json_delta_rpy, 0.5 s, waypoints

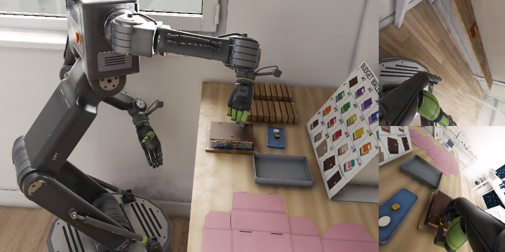R 414 -276 824, 0 1 -100, -62 -79 -1, 12, tips 17 28 107, 17 66 108, 6 44 74, -10 40 66, -21 39 59. L 176 -23 607, -40 -91 -8, -52 16 84, 96, tips 15 12 123, 21 -106 124, 4 -106 125, -13 -107 122, -28 -104 102. Base. Camera -338 -1427 1616, 37 78 -51, 91 -41 3

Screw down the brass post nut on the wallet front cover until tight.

{"right": {"position": {"x": 0.8, "y": -4.7, "z": 0.3}, "rotation": {"roll": -0.7, "pitch": -0.3, "yaw": 61.7}, "thumb": {"thumb_x": 0.0, "thumb_y": -0.1, "thumb_z": 0.0}, "index": {"index_x": -0.5, "index_y": 0.3, "index_z": -0.2}, "middle": {"middle_x": 0.0, "middle_y": 0.1, "middle_z": 0.2}, "little": {"little_x": 0.2, "little_y": 0.0, "little_z": 0.1}}, "left": {"position": {"x": -0.1, "y": -0.1, "z": 0.1}}, "base": {"forward": 0.1, "left": 0.1, "turn_left": 0.0}}
